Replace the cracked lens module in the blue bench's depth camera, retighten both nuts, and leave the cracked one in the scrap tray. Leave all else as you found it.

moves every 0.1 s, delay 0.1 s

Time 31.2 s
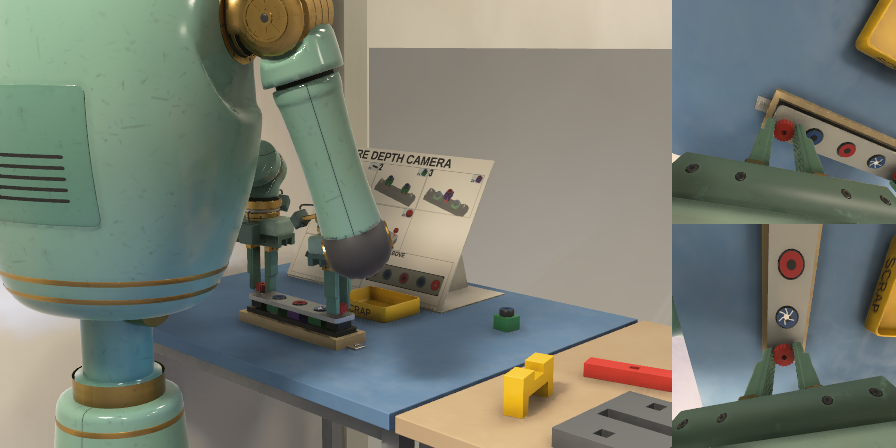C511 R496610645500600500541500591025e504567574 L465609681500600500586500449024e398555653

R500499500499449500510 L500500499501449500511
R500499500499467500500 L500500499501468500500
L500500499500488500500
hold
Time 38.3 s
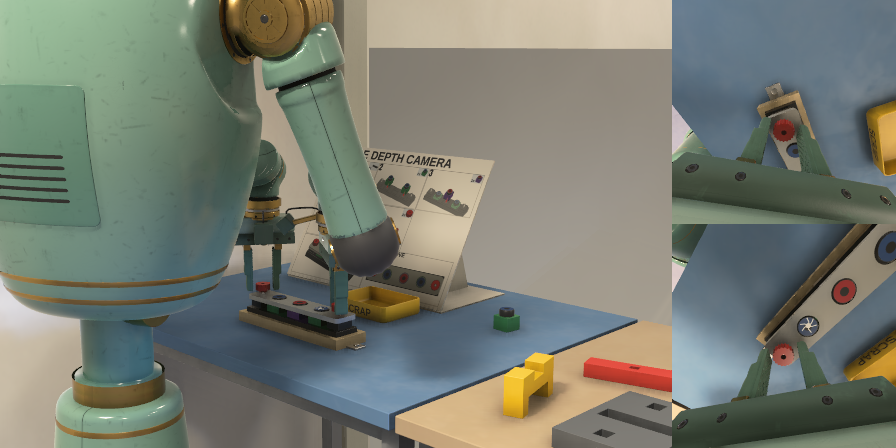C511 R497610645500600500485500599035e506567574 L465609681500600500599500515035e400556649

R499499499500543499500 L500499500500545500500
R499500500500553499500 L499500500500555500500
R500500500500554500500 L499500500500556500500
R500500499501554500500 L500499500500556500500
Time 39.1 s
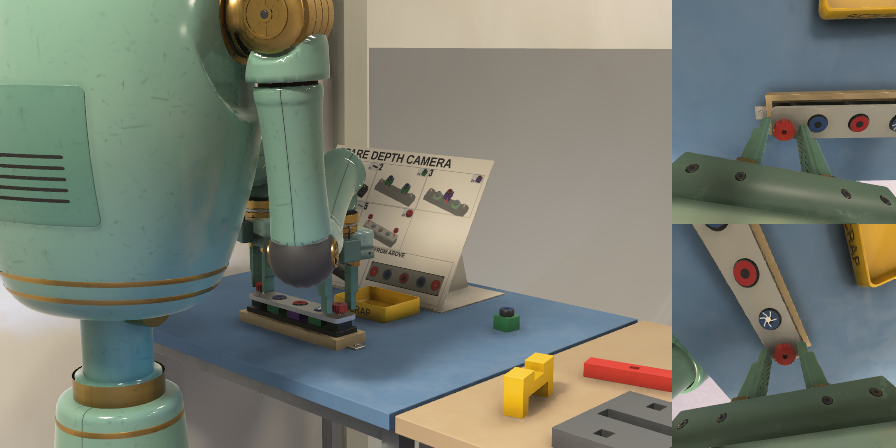C511 R497610645499600500585500552035e484571576 L465609681500600500548500413035e397553657

R500499500500554499500e492500502 L500499500500556500500
R500499500500553499500e499500500 L500499499500556500500
R500499500501553499500e500500499 L500499500500556500500
R500500500501554499500e500500499 L499500500499555499500
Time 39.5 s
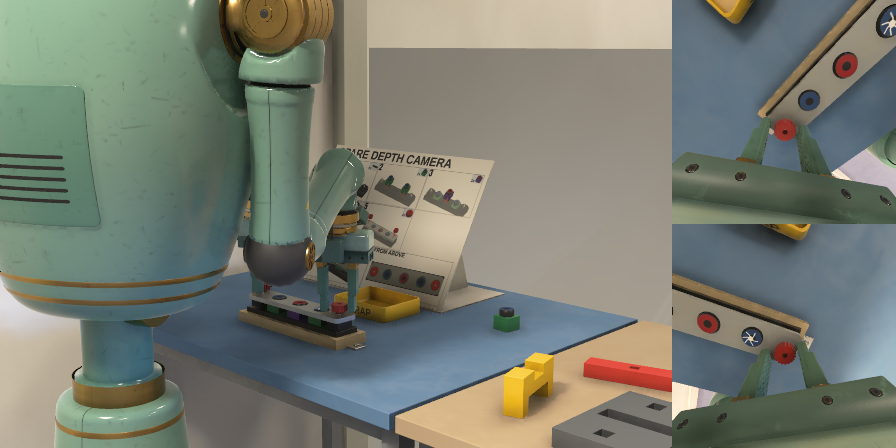C511 R497609645500600500597500477035e478570577 L465609682500600501470500405035e395550662

R500500500500554499500e500500500 L499500500499555499500
R500500500500554500500e501500500 L500499500500556500500
R500500500501554500500e501500499 L501499500500556500500
R500500499501554500500e501500499 L500499500499556500500
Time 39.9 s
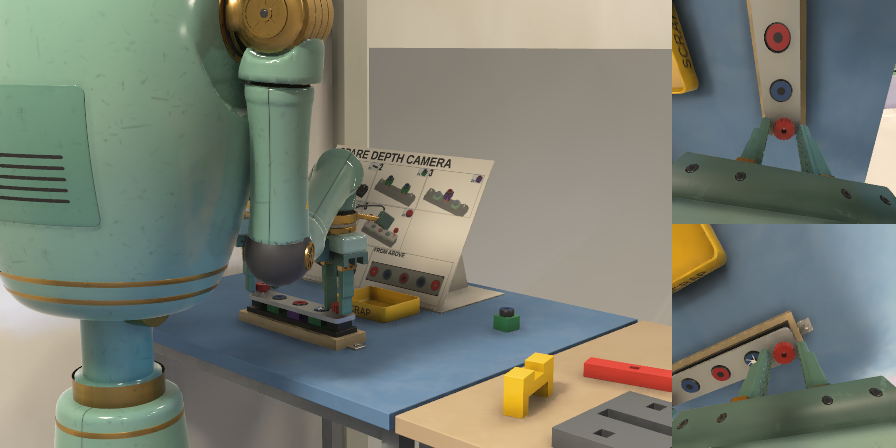C511 R497610645500600500545500411035e478570577 L465609681500600500407500464035e394548665

R500499499500554500500e501500500 L499500499499556499500
R499499500500554500500e500500501 L500500500500556499500
R500499500500554499500e499500501 L500500500500556499500
R500500500500554499500e500500500 L500499500499556500500
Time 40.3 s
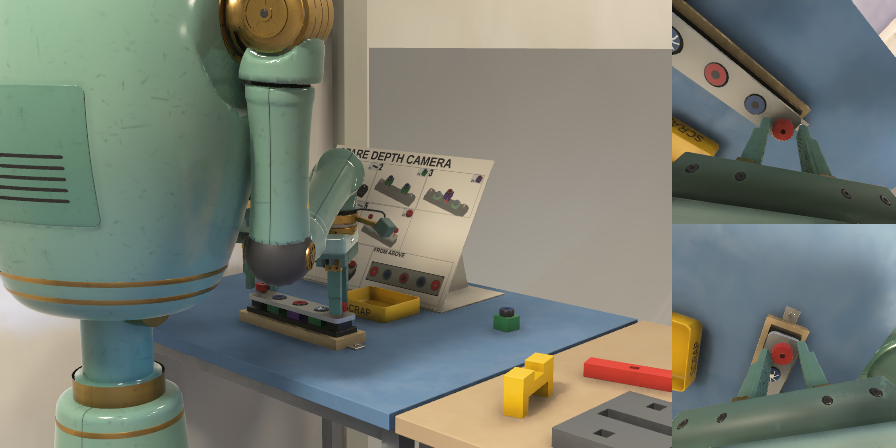C511 R497609645500600500478500402035e478570577 L465609681500600500406500534035e394546667

R500500500501554499500e501500500 L500499500499556500500
R500500500501554500500e503500499 L500499500500556499500
R500500499501551500500e502500499 L500500499500552499500
R500499499500533500500 L500499500500534500500
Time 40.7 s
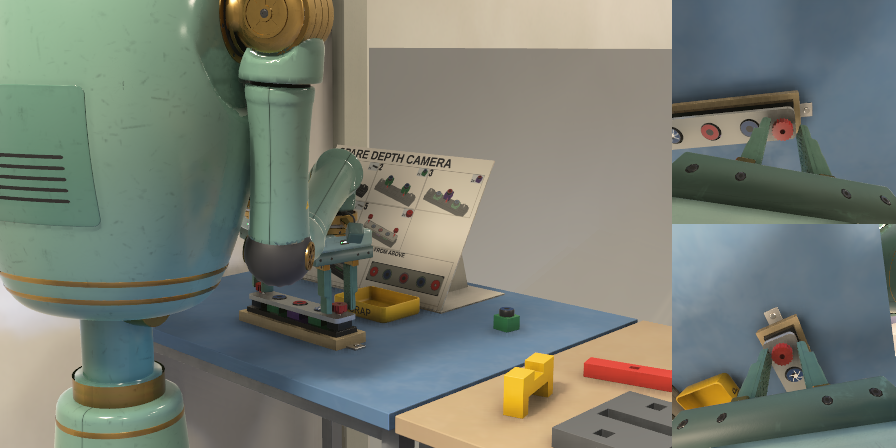C511 R497610645501600500416501446035e478570577 L465609681500600500459500591035e394544669

L500500500
hold
R500500500500500500465 L500500499500500500465
hold
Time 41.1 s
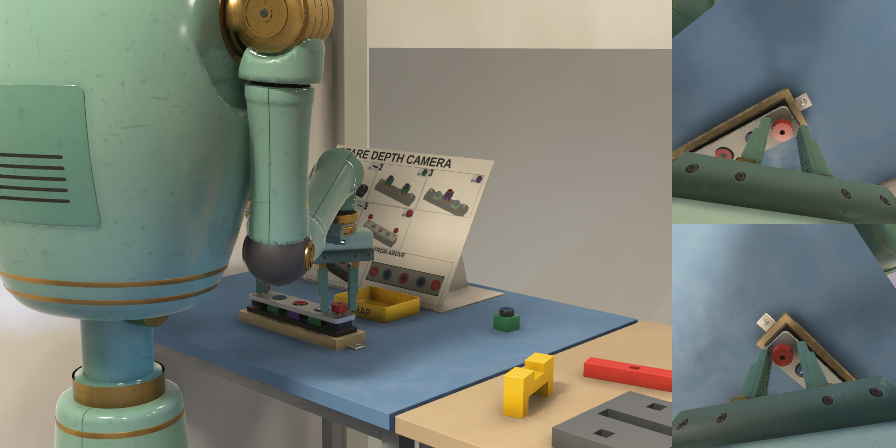C511 R497609645500600500402500482035e477570577 L465609682500600500498500600035e394543669

hold
hold
hold
hold
R499500500500478500500e517501495 L499499501500477500500
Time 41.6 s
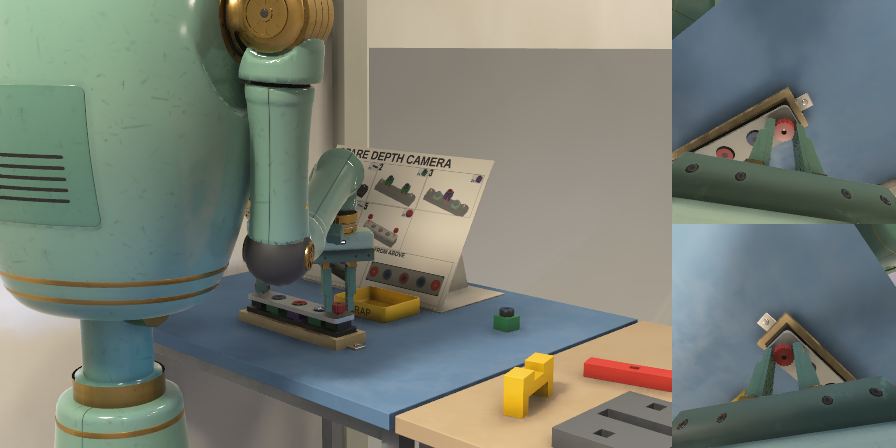C511 R497609645500600500402500482025e477570577 L465609681499600500499500600024e395543669

R499500500500456500500 L499499501500455500500
R499499500500446500500e537499493 L500499500501445500500
R499499500500446500500 L500499500501444500500
R499499500499446500500 L500499500501444500500
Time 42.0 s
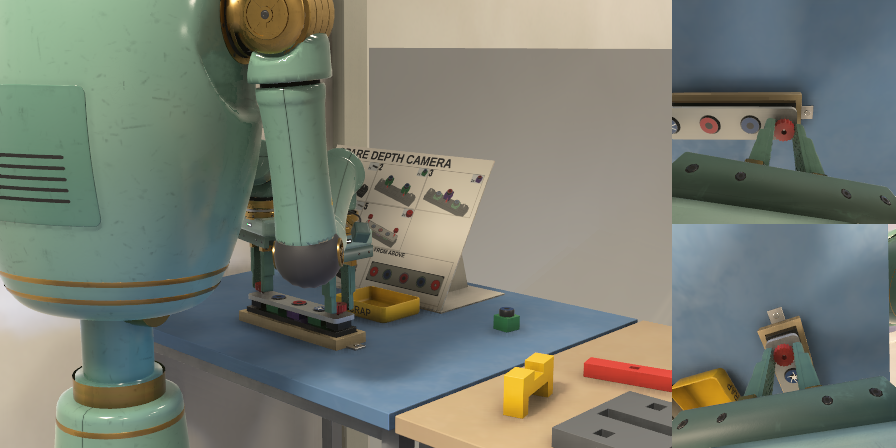C511 R497609645500600500428501430025e487570575 L465609681500600499442501581024e394544668

R499499501499446500500e535494499 L500499500501444501500
R499499501499446501500 L500499500501444501500
R499499500499446501500e522494500 L500499500501444501500
R499499500500446500500e508497499 L500499500500444501500
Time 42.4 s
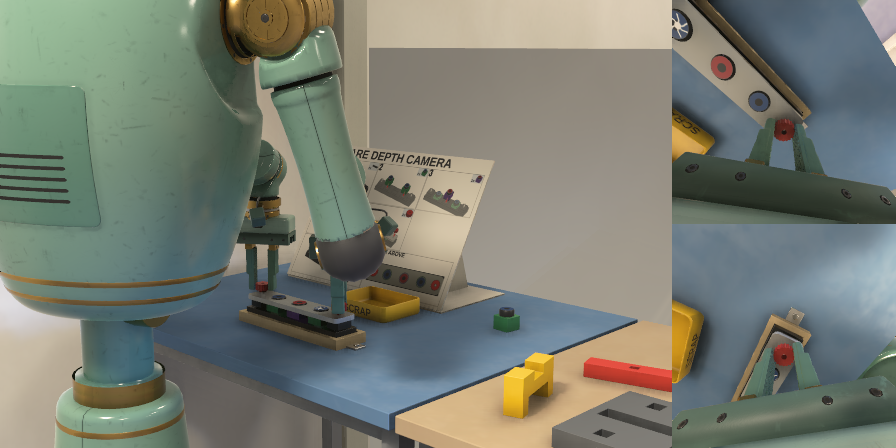C511 R497610645500600500498500400024e501568574 L465609681500600500401500514024e394546667

R499499500500446500500e503499500 L499499500500444500500
R499499500499446500500e499501500 L499499500501444500500
R499499499499446500500e499500501 L500499500501444501500
R499499499499446500500e501499501 L500499500500444501500
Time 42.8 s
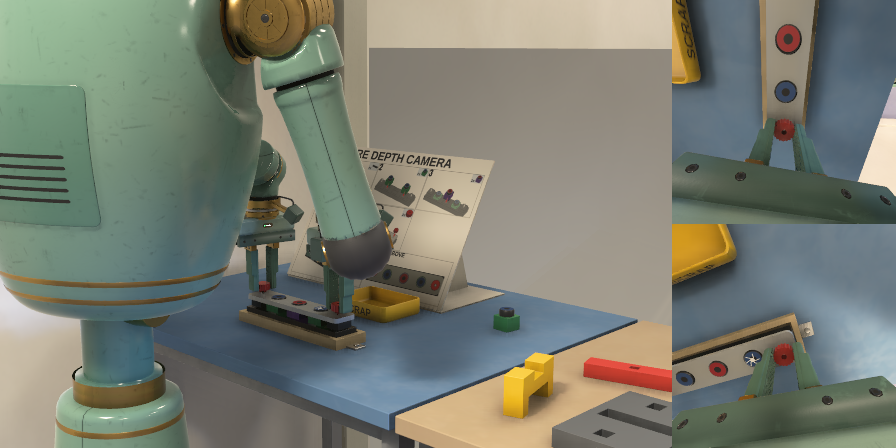C511 R497609645500600500569500428024e504567574 L465609681501600500421501438024e394548664

R499499499499446500500e501500501 L500499500500444501500
R499499499499446500500e502500501 L500499500500444500500
R499499499499447500500e503499501 L500499500501444500500
R500499499499446500500e502499501 L500499500501444501500
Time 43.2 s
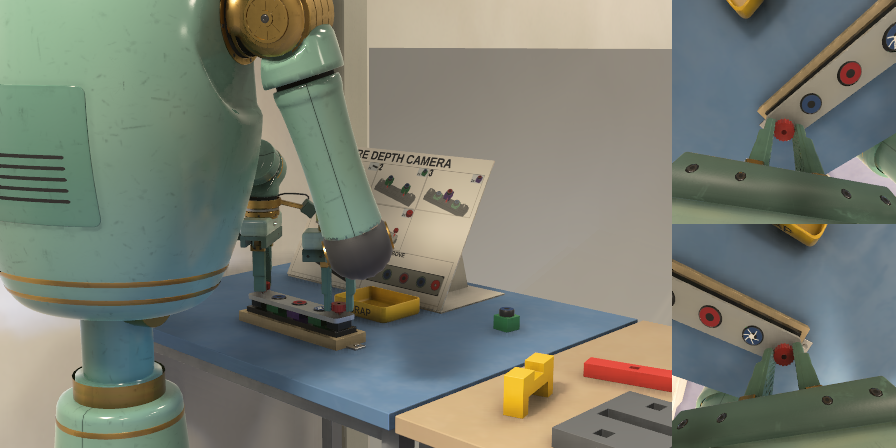C511 R497609645500600501599501488024e504567574 L465609681500600500480500402024e395551661

R500499499499446500500e501499501 L500499500500444501500
R500499499499446499500e502499501 L500499500500444500500
R500499499499446499500e500500501 L500499500501444500500
R500499500499446500500e500500501 L500499500501444500500
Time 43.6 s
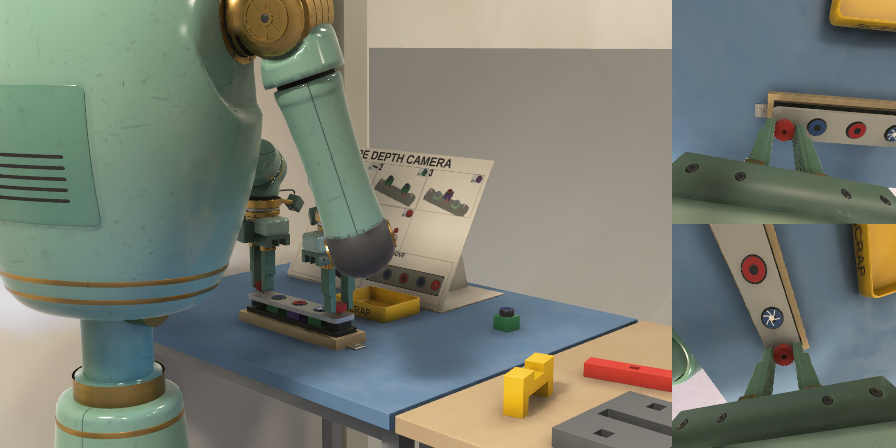C511 R497609645500600500579500561024e505567574 L465609681500600500557500418024e397553657

R500499500499446501500e501500500 L500499500500444500500
R500499500500446500500e501500500 L500499500500444500500
R500499500500450500500 L500500500501447501500
R500499500500468500500e509497501 L500500500501466501500
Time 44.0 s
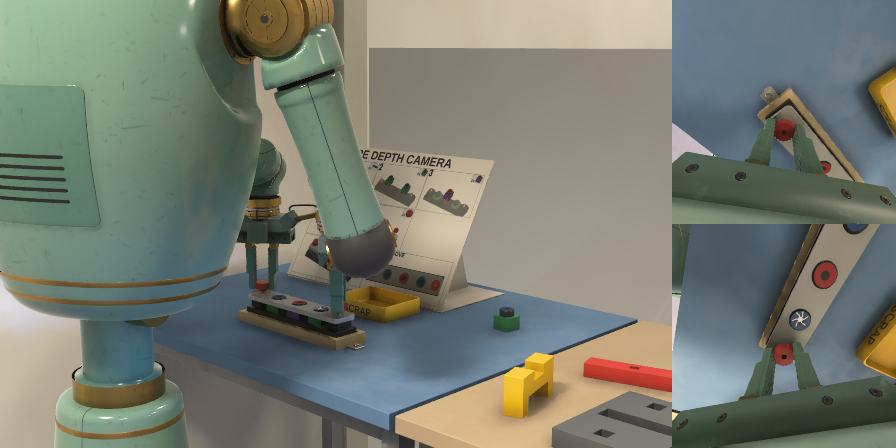C511 R496609645500600500504500600024e505567574 L465608681500600500600500495024e399555652

hold
R500500500500498500500
hold
L500499500
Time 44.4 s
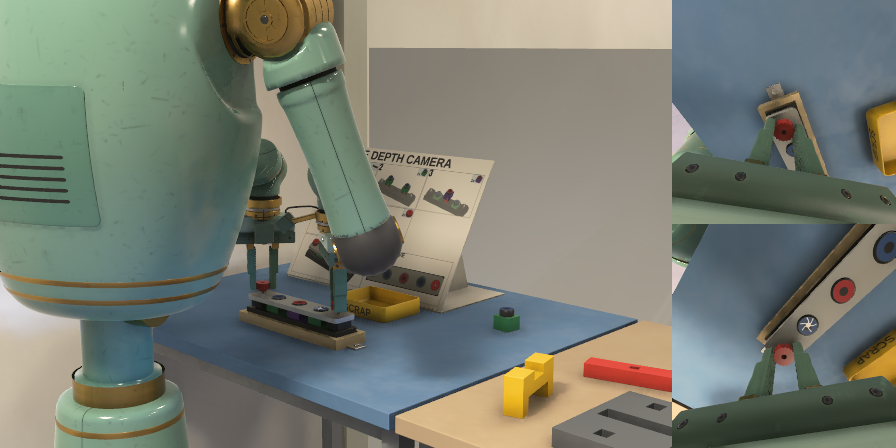C511 R497609645500600500485500599024e507566574 L465609681499600500599501515024e400556650

R500498500 L500497500
R500495500 L500495500
R500493500 L500493499
R500492500 L500492499
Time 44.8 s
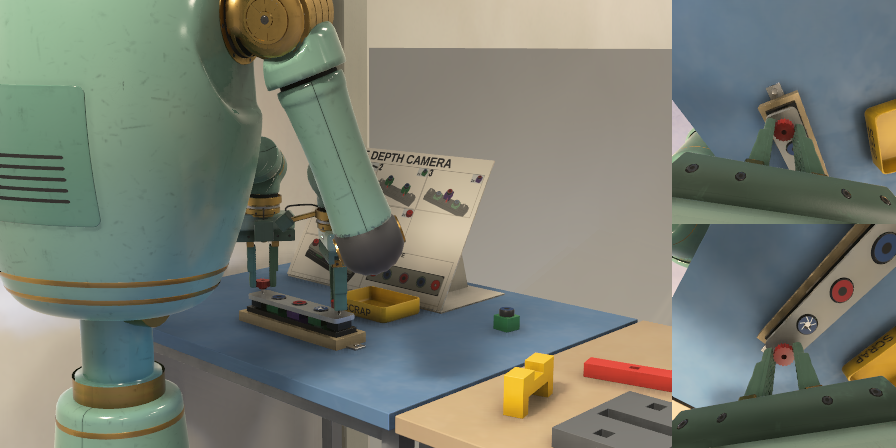C511 R497608645500600500485500599024e508566575 L465607682499600500599501515024e400556650

R500494499 L500494499
hold
R499499500
hold
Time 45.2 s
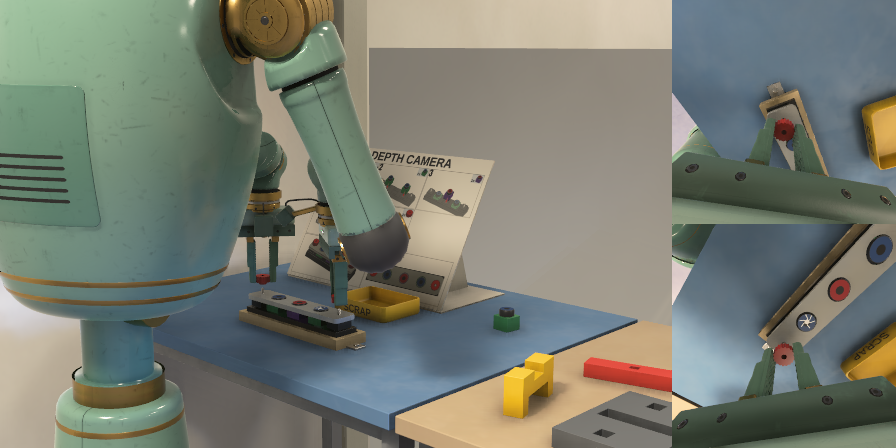C511 R497606645500600500485500599024e509565575 L465605681500600500599500515024e400556649

hold
hold
R507498507500508500500 L493497493500508500500
R515497514500517500500 L485496485500516500500
R524499523500521500500 L475499476499520500500
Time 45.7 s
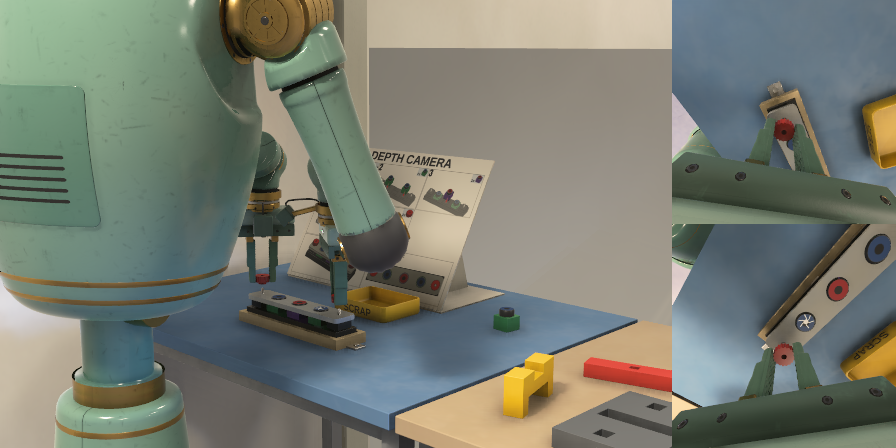C511 R498606646500600500489500599024e509565576 L464605680500600500599500511024e399557649

R529503527500520500500e488500524 L470505472499520500500
R524513523500520500500e476503521 L475515476499520500500
R515523514501520500500e470505514 L483524483499520501500
R508526507501520499500e471506508 L490526491500520501500
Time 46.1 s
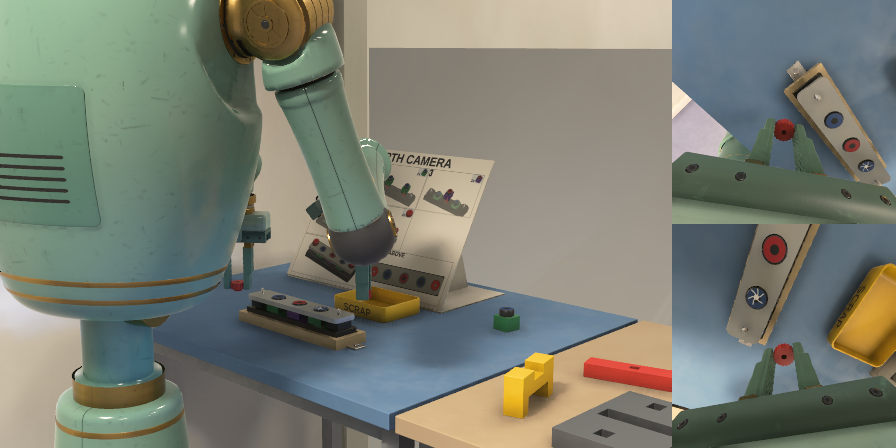C511 R507607655499600499514501599024e504565585 L455606672501600501599500486024e387563644

R504524503501520499500 L495523496500520500500
R501519500500520499500 L498518498500520499500
R500515499500519499500 L499515499499519499500
R500512500500512499500 L499512499500512500500
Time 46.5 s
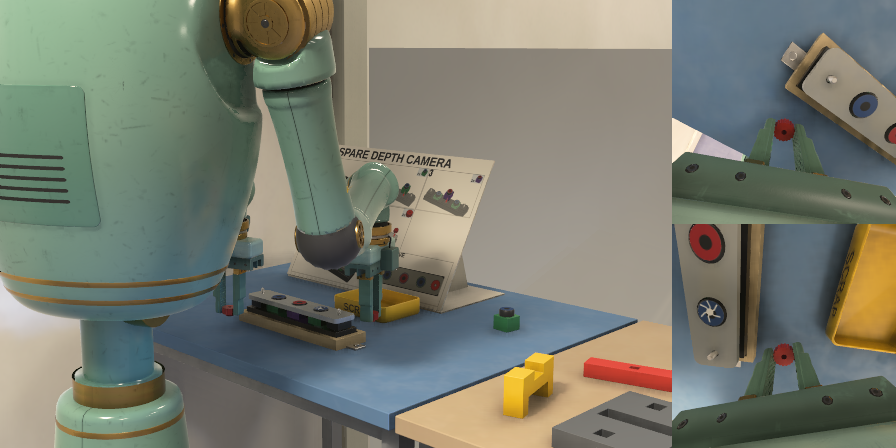C511 R510618658499600500546501589024e494567588 L451617668500600500589501454024e383564646

R500509500 L499509500500505500500
R500507500 L500507500
R500505499501500500520 L500505500500500500520
R500503499
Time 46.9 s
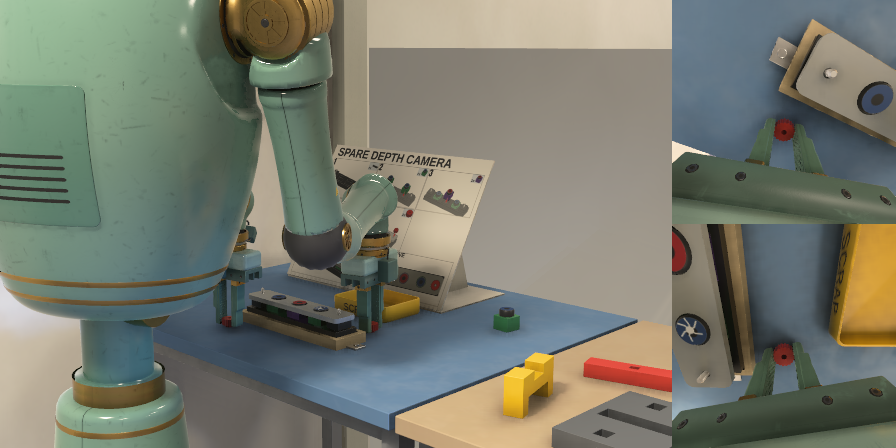C511 R510622658500600500555501584024e490568589 L451621668500600500583500445024e382563647

R500501500500500500500
R500500500 L500500500
hold
hold
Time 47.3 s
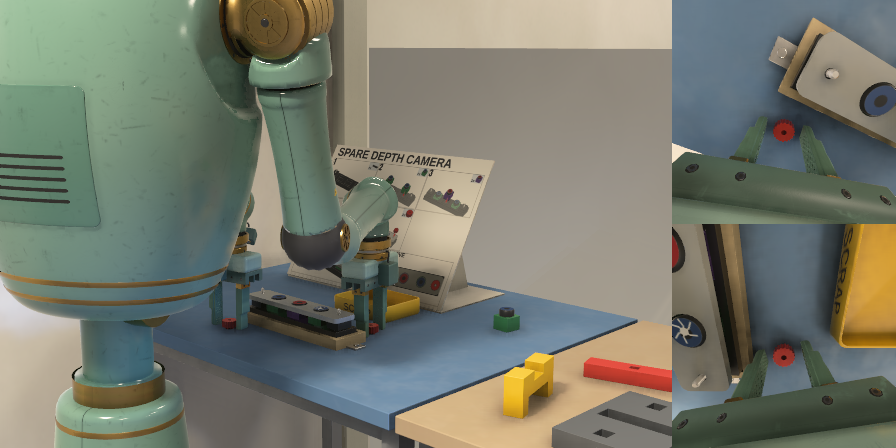C511 R510623658500600500555500583044e490568589 L451622668499600500583501445044e382563647

hold
R500488500 L500490499
R500476499500501500506 L500478499500501499518
R503463497500504500500 L501466500500508500500e499496507
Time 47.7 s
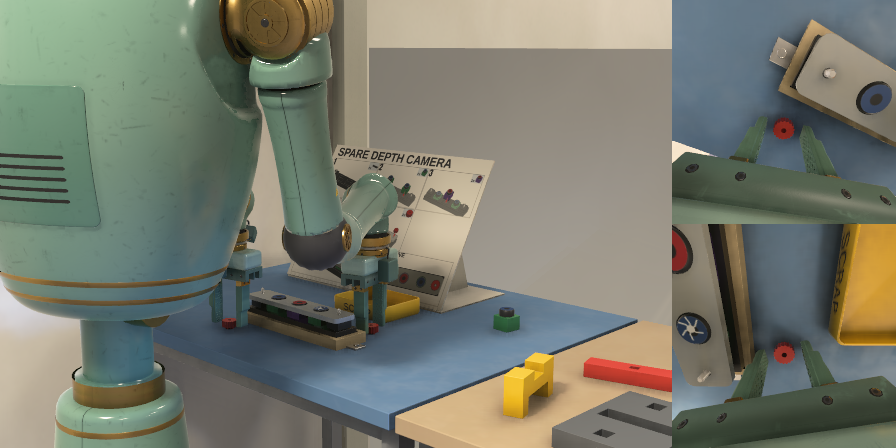C511 R510621658500600500555500584044e490568589 L451621668500600500583500445044e382563646

R507457493500508500500 L505460499500515500500
R515463485500510500500 L519463498500520500500
R521475479500511500500 L533472495499521500500
R521487478500511501500 L543484494500521501500
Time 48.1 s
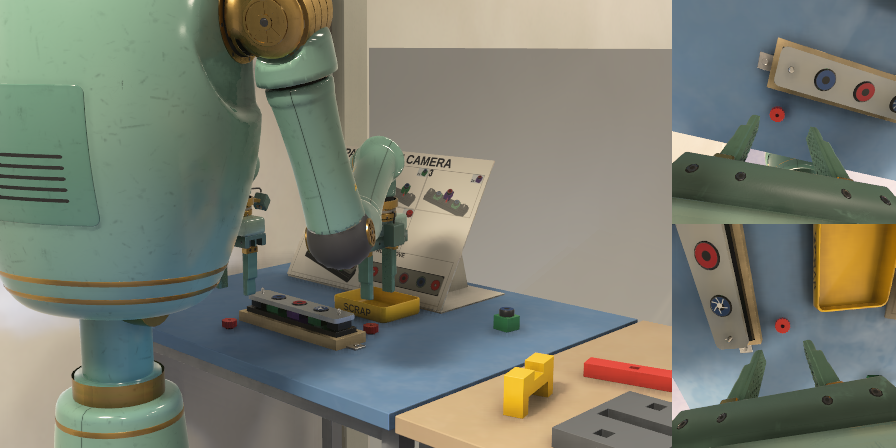C511 R514605654500600500564499577050e498567586 L456605668501600500569500428062e384561650

R517495483499510501500 L546494493500520501500
R509500490499507500500 L543499493500520500500
R503500496 L538499494500520499500
L530499496500520499500
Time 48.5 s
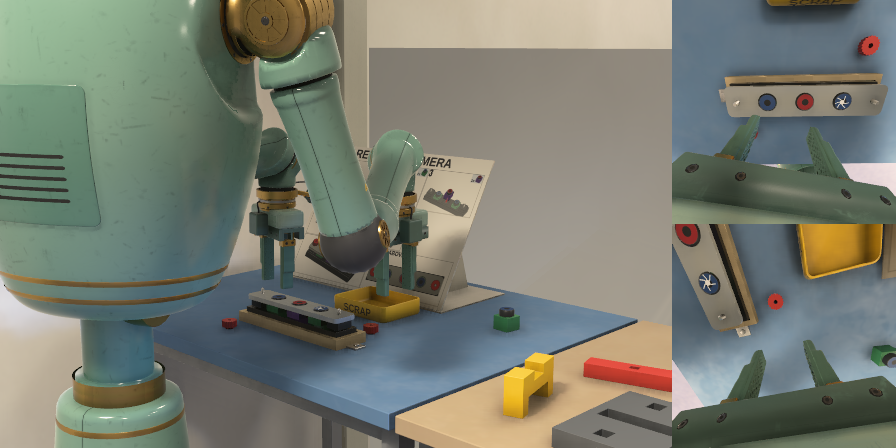C511 R520603648500600500573500569050e503567581 L474602665499600500545500411062e402554651

L522499497500522499500
L512500498500532499500
L504500499500542499500
L500499500500548499500
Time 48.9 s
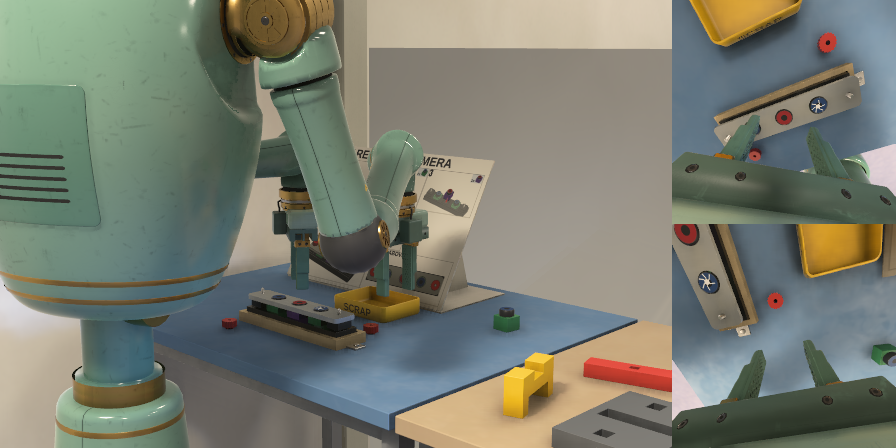C511 R520603648500600500573500569050e503567580 L482602663499600500507500400062e410548652

L499499500499549499500
L499499500499549500500
L499500500500546500500
L500500500500529499500
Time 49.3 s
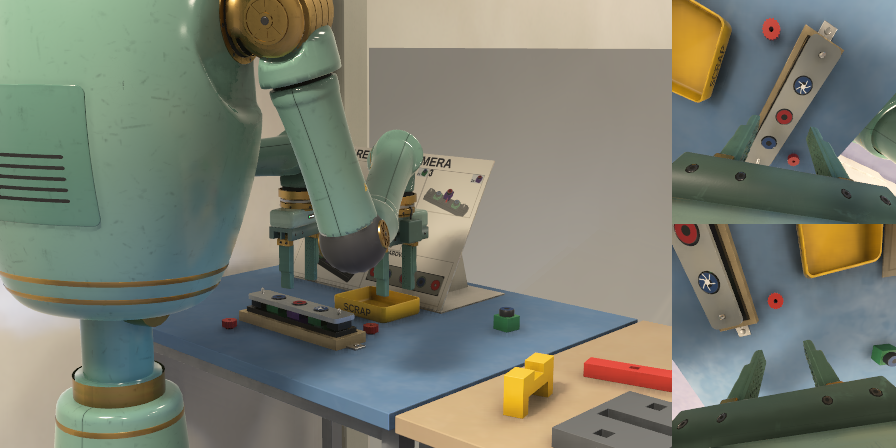C511 R520603648500600500573500569050e503567580 L482602663500600500441500419062e410546655

L500500500500511499500
hold
hold
L499511500
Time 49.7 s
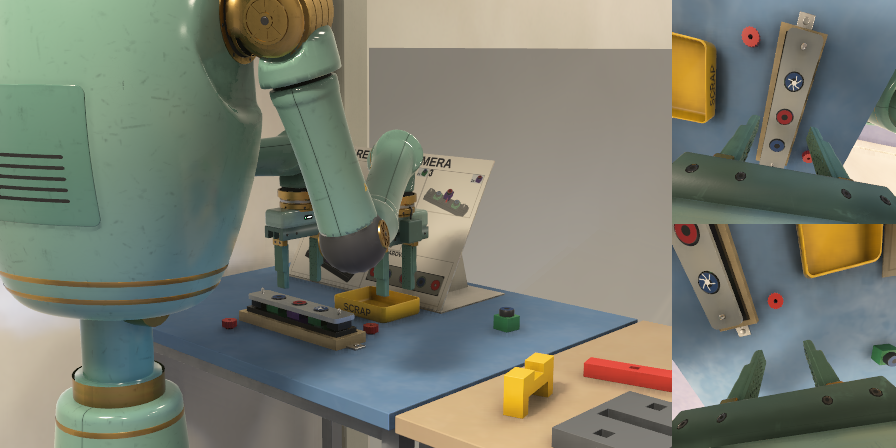C511 R520603648500600500573500569050e503567580 L482602663500600500427500431062e409546656

L499523499500500501500
L499527499
L500523499
L500514500500500499500
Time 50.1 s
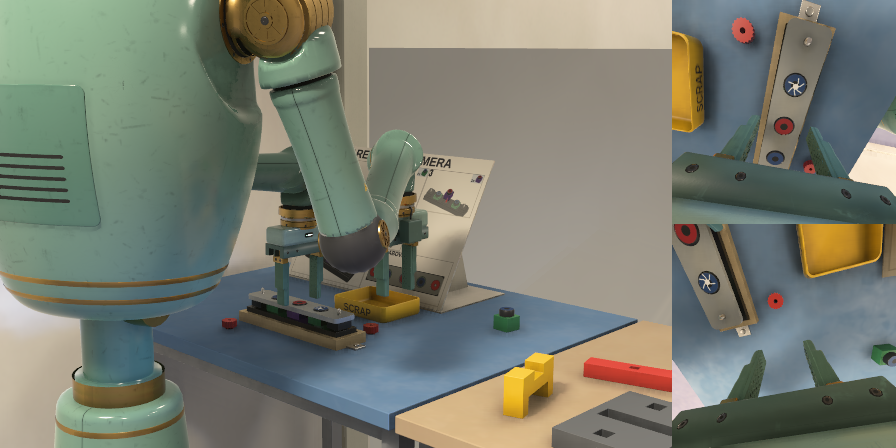C511 R520603648500600500573500569050e503567580 L482610663499600500427499431062e411546654

hold
hold
L499499500500500500460
L499499500500500500460
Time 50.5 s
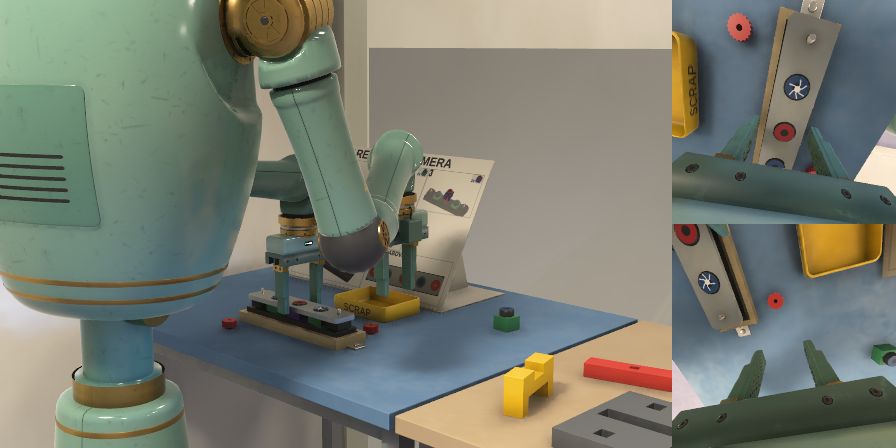C511 R520603648500600500573500569050e503567580 L482613663500600500427500431062e411547653

L500499500500500500460
L500500500500500500490
L500500500500500500490
L500499499500500500490
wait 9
L500496500
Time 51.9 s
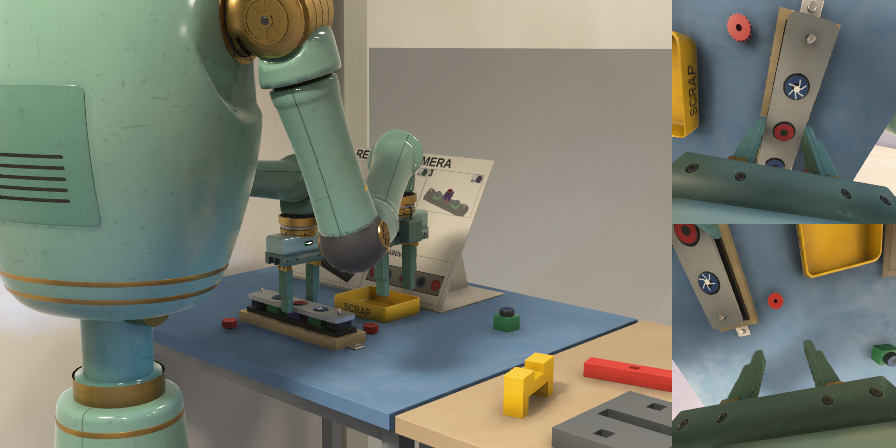C511 R520603648500600500573500569050e503567580 L482613663500600500427500431045e411547653

L500492500
L499487500
L499484500
L495482504
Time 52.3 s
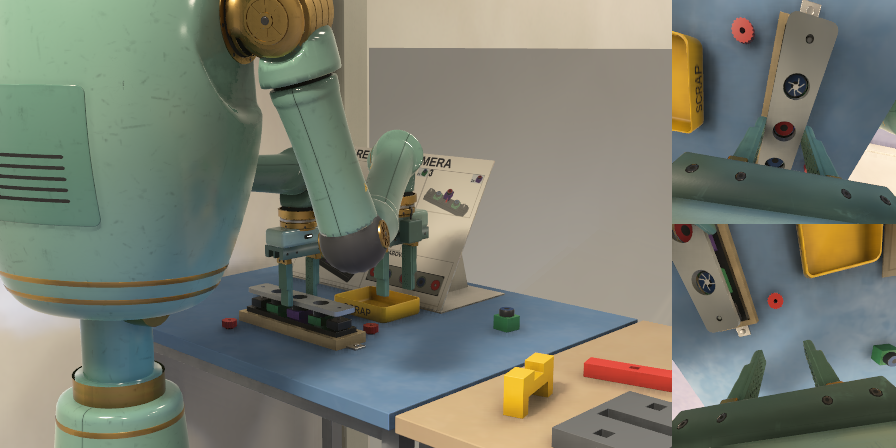C511 R520603648500600500573500569050e503567580 L482610663500600500427500431045e410547654

R498499500 L490482510
R488499502 L479487522
R475500504 L470493532
R461501507 L463498538
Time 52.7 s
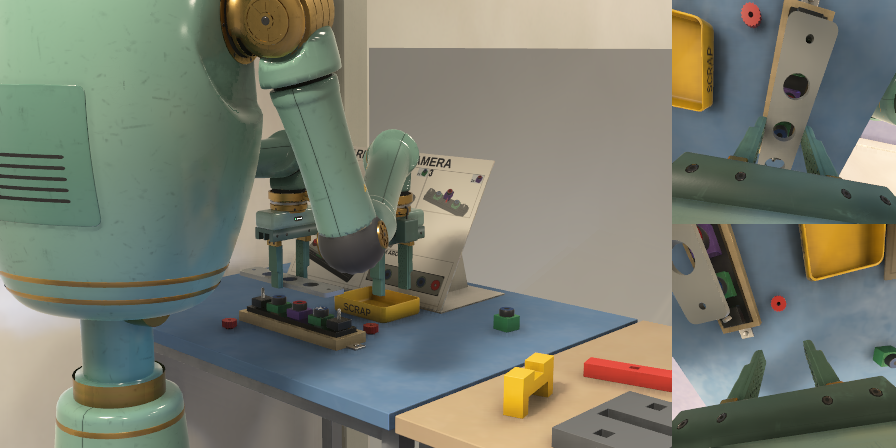C511 R517603648500600500573500569050e502567580 L476604670500600500427500431045e405547658

R452501508 L462499539
R450500508 L462499539
R454500507 L463499539
R463500505 L466500535
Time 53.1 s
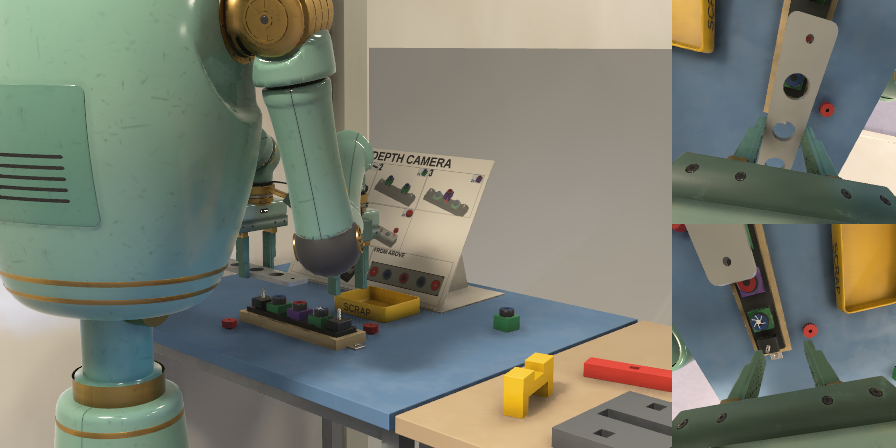C511 R498603652500600500573500569050e494568582 L460603686500600500427500431045e392547666

R474500504 L470500531
R486500502 L477500524
L483499517
L491499509
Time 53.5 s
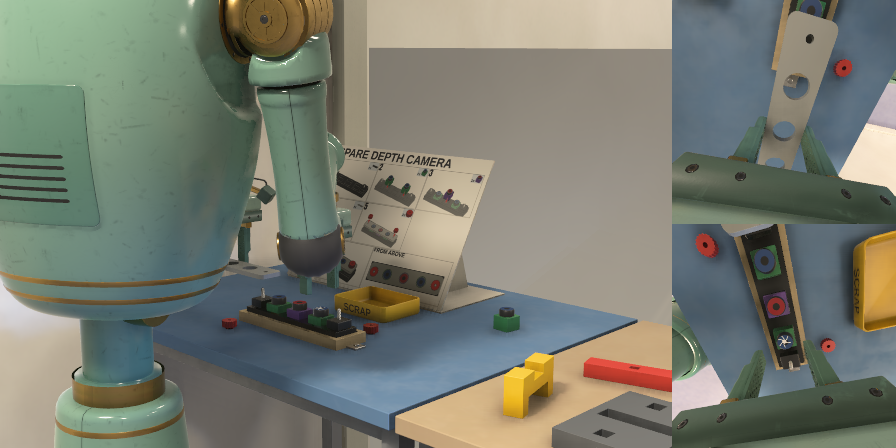C511 R489603653500600500573500569050e488569584 L449603698500600500427500431045e382546671

L497499503
hold
hold
R501508499500500500496
R501517499
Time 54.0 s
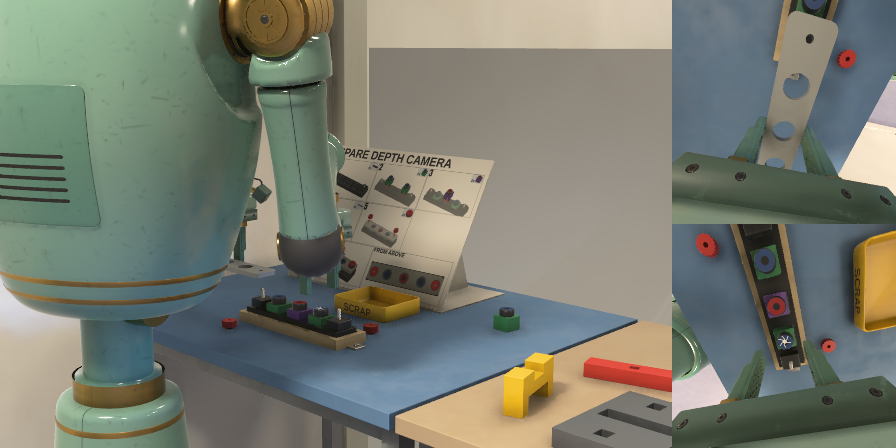C511 R489603653500600500573500569050e488569584 L447603700500600500427500431045e381546671

R501523499
R501525500
R500522499
R499517499
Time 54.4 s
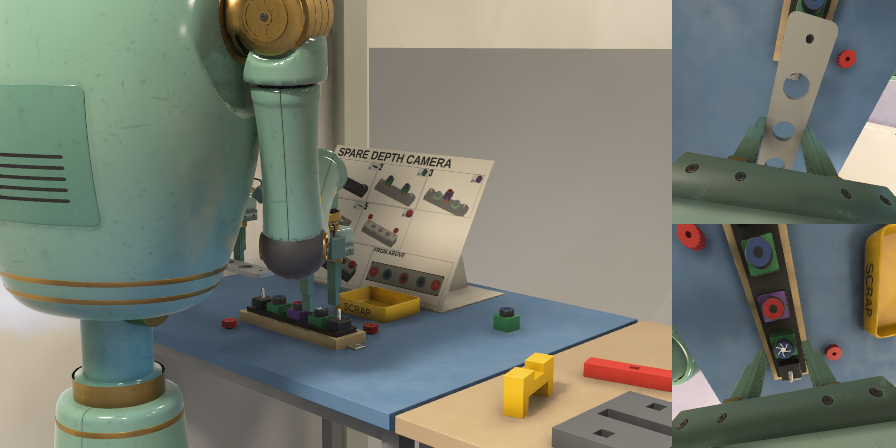C511 R490612653500600500573501569046e482570583 L447603700500600500427500431045e381546671

R500509500
hold
hold
R500499499500499500460
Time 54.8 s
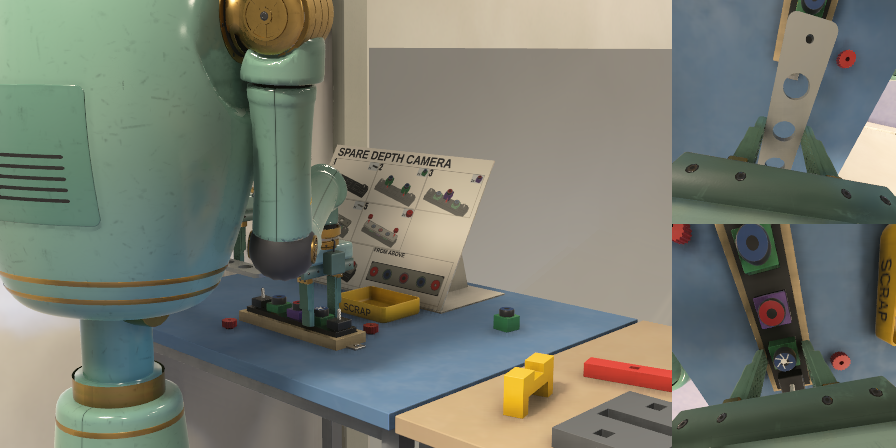C511 R489617653500600500573500568046e479570582 L447603700500600500427500431045e381546671

R500499499500499500460
R500500500500500500462
hold
hold
hold
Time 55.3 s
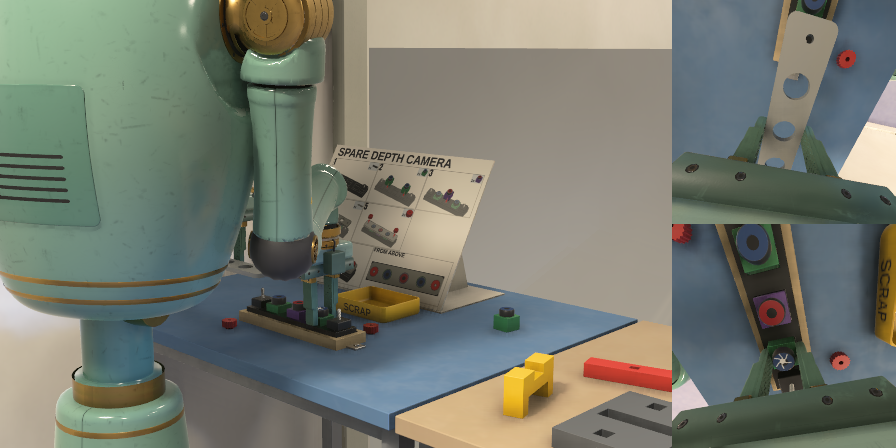C511 R489617653500600500573500569031e479570582 L447603700500600500427500431045e381546671

R500493499
R500486500
R500479501
R503476505
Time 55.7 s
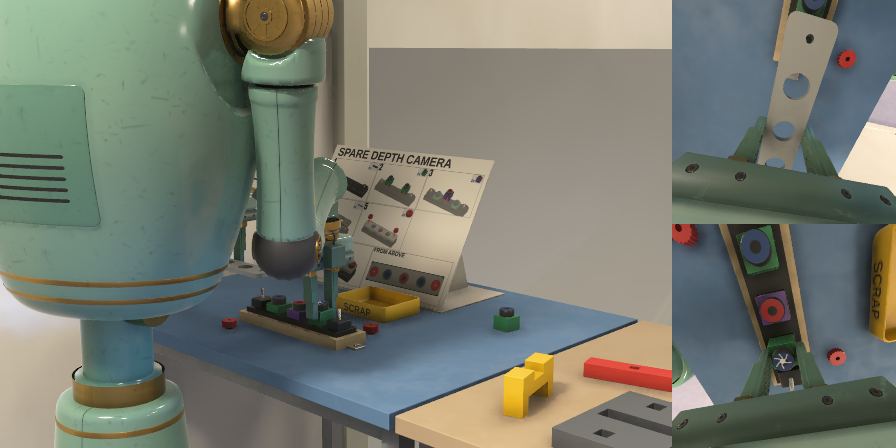C511 R489613653500600500573500569031e480570582 L447603700500600500427500431045e381546671

R513477518500501500500
R522482533500502500500
R528490542500503500500
R530495545500503500500
